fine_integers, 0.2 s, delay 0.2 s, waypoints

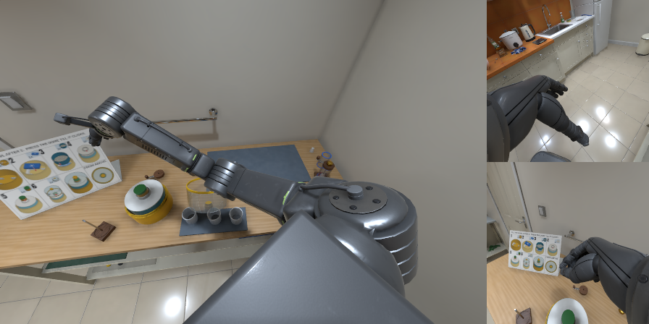R 677 57 422, 23 61 -76, 96 -28 7, 0, tips 13 38 103, 19 45 105, 4 41 105, -8 34 51, -18 34 46. L 340 361 311, 36 20 -91, 59 -81 5, 81, tips 13 10 103, 18 -89 104, 3 -90 105, -11 -90 102, -24 -88 86. Base. Head -40 49. Camera 115 -49 749, 50 -43 -75, -64 -77 0
67715,5750,42195,-20996,-16129,-8381,0,1332,3755,10321,1943,4485,10497,441,4106,10490,-799,3445,5069,-1778,3412,4565,34045,36129,31105,-28418,-9408,-6397,8060,1266,1037,10329,1774,-8902,10426,334,-8952,10525,-1055,-9012,10210,-2362,-8790,8573,0,0,0,-6984,8482

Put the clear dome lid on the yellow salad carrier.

66819,4298,41262,-21021,-16133,-8351,406,1282,2907,10370,2000,5093,10508,429,5057,10591,-799,3395,5369,-1778,3412,4665,34037,36192,31051,-28479,-9450,-6383,8060,1264,1028,10332,1775,-8898,10428,335,-8947,10526,-1057,-9014,10208,-2364,-8788,8574,-3,-70,7,-6976,8482
